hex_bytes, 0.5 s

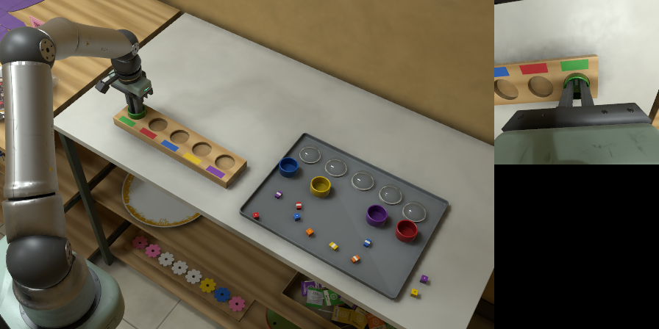R -297 1137 1134, 0 100 0, -81 0 58, 13. Base. Camera 1181, 1 77 64, 100 -1 0

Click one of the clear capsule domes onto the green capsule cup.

7E77F87D37FE7FB7FFBED800800800
